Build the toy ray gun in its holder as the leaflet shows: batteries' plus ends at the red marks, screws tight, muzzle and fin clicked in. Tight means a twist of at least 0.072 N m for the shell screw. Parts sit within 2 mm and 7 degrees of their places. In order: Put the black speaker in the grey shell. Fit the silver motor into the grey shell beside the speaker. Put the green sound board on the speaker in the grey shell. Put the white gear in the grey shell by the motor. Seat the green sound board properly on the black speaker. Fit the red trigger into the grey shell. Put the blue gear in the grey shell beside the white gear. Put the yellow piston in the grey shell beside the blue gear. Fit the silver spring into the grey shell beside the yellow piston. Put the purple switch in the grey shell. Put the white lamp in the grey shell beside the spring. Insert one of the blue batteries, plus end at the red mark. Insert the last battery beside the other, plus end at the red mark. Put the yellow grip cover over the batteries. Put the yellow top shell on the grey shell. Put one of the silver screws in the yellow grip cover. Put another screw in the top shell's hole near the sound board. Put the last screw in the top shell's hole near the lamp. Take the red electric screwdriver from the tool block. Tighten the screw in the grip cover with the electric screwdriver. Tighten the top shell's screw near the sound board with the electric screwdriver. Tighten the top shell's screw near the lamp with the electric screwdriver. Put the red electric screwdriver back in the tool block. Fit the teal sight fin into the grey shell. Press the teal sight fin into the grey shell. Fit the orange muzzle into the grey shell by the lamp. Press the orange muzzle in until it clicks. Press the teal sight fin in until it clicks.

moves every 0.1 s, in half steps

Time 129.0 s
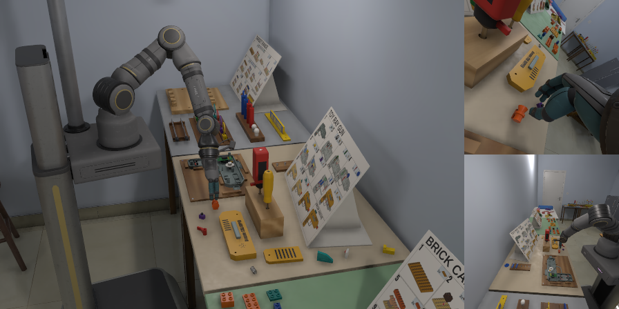C528 R482711580500600501498501400022t513522604i520557605m505556605e450609653

R478498399498568501500t500499500
R481498400498568501500
R481500400500568500500
R480500402500566500500
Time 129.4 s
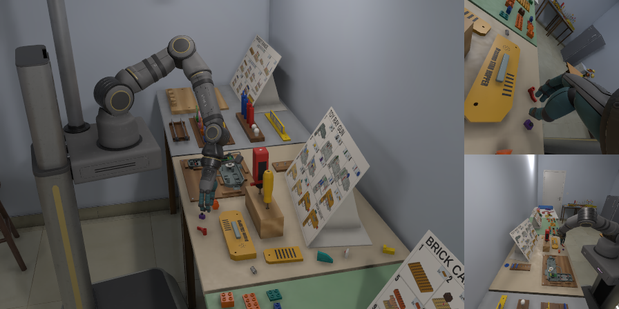C528 R479711566500600500464500407022t513522605i520557605m505556605e460616643

R481506414500558500500
R485510431498546501500t500501500
R491510458498530501500
R495504479
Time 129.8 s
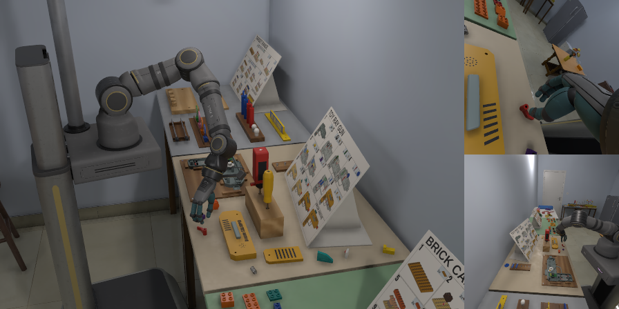C528 R476713551499600500434500424022t513522605i520557605m505556605e466622633

hold
hold
hold
R502522503499500498500
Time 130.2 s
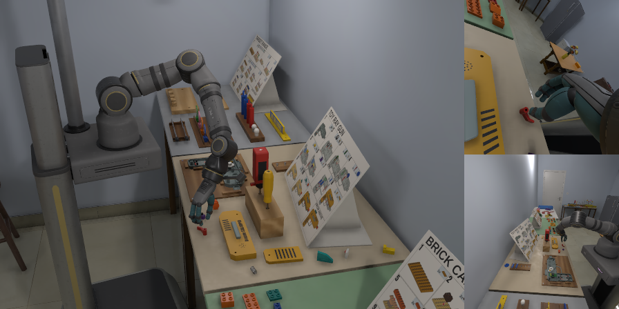C528 R476713550499600500433499426022t513522605i520557605m505556605e466623632

R504544507
R504552507
R503546505
R501530502502500499500
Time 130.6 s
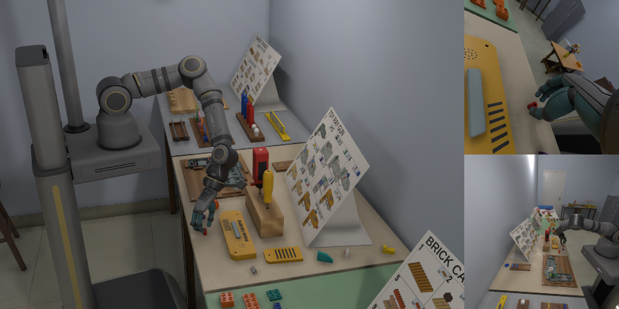C528 R476721551500600500433499426022t513522605i520557605m505556605e468627631

hold
hold
Rt500503500i500498500m500498500
Rt500505500i500496500m500495500
hold
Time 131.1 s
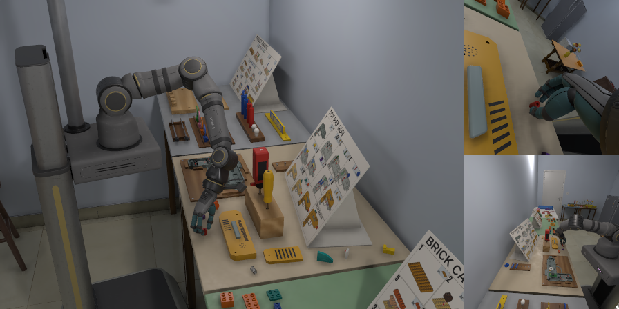C528 R476722551500600500432500426018t513524605i520555605m505555605e468628631

Rt500505500i500496500m500495500
Rt500504500i500496500m500495500
Rt500504500i500496500m500495500
Rt500505500i500496500m500495500
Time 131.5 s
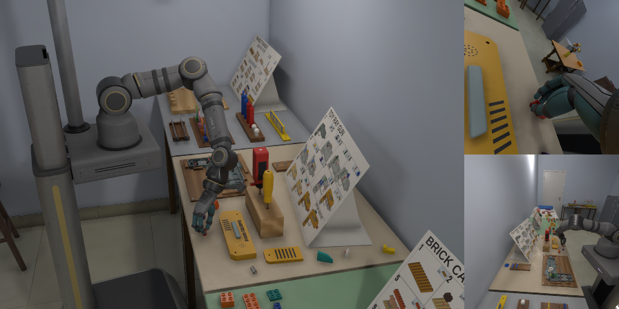C528 R476722551500600500432500426008t513529605i520551605m505549605e468628631

Rt499500500i500496500m501500500
Ri500496500
Rt500499499i500495500m500501499
Rt500504499i499500500m500498499
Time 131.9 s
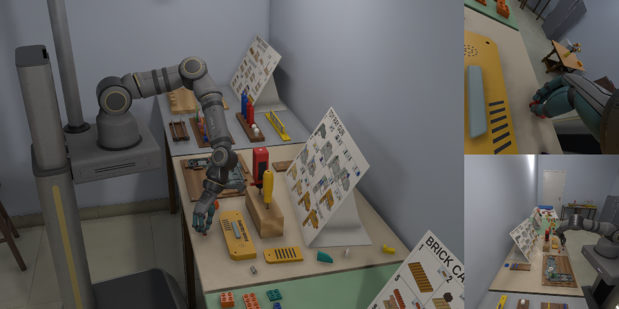C528 R476722551500600500432500426007t512528605i520547606m506549606e468628631

Rt501509498i499499499m499496499
R501496502t501508498i499500499
R501476502t501507498i500498499
R502456506500498500500i500497499m500496498
